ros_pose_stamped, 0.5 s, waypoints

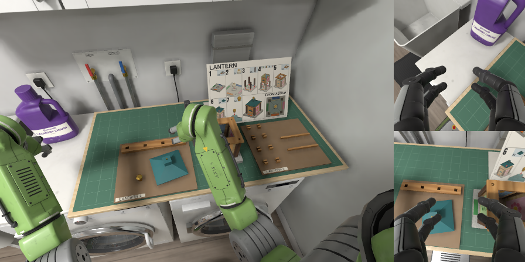R 558 -59 183, 57 6 -82, 12 -99 1, 80, tips 19 -52 147, 18 43 147, -18 45 147, -18 -46 147. L 530 458 200, 41 40 -82, 70 -71 0, 50, tips 18 33 146, 18 -33 146, -18 -33 147, -18 33 146. Base. Camera 110 -12 711, 65 -12 -75, -17 -98 0
right_pose: {position: {x: 0.5580, y: -0.0590, z: 0.1834}, orientation: {x: -0.953, y: -0.059, z: -0.298, w: 0.014}}
right_gripper: {position: 0.0796}
right_thumb: {thumb_x: 0.0187, thumb_y: -0.0523, thumb_z: 0.1470}
right_index: {index_x: 0.0184, index_y: 0.0434, index_z: 0.1466}
right_middle: {middle_x: -0.0184, middle_y: 0.0447, middle_z: 0.1468}
right_ring: {ring_x: -0.0184, ring_y: -0.0456, ring_z: 0.1468}
left_pose: {position: {x: 0.5302, y: 0.4584, z: 0.2004}, orientation: {x: -0.882, y: -0.364, z: -0.277, w: 0.113}}
left_gripper: {position: 0.0496}
left_thumb: {thumb_x: 0.0181, thumb_y: 0.0325, thumb_z: 0.1462}
left_index: {index_x: 0.0184, index_y: -0.0331, index_z: 0.1462}
left_middle: {middle_x: -0.0184, middle_y: -0.0326, middle_z: 0.1467}
left_ring: {ring_x: -0.0184, ring_y: 0.0329, ring_z: 0.1464}
base: {forward: 0.0000, left: 0.0000, turn_left: 0.000}

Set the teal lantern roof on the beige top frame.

right_pose: {position: {x: 0.5358, y: 0.0308, z: 0.1356}, orientation: {x: -0.952, y: -0.104, z: -0.285, w: 0.029}}
right_gripper: {position: 0.0539}
right_thumb: {thumb_x: 0.0187, thumb_y: -0.0389, thumb_z: 0.1460}
right_index: {index_x: 0.0184, index_y: 0.0276, index_z: 0.1446}
right_middle: {middle_x: -0.0184, middle_y: 0.0275, middle_z: 0.1448}
right_ring: {ring_x: -0.0184, ring_y: -0.0271, ring_z: 0.1448}
left_pose: {position: {x: 0.5304, y: 0.4587, z: 0.2002}, orientation: {x: -0.882, y: -0.364, z: -0.277, w: 0.112}}
left_gripper: {position: 0.0494}
left_thumb: {thumb_x: 0.0188, thumb_y: 0.0322, thumb_z: 0.1461}
left_index: {index_x: 0.0184, index_y: -0.0332, index_z: 0.1461}
left_middle: {middle_x: -0.0184, middle_y: -0.0328, middle_z: 0.1467}
left_ring: {ring_x: -0.0184, ring_y: 0.0326, ring_z: 0.1465}
base: {forward: 0.0000, left: -0.0002, turn_left: 0.000}
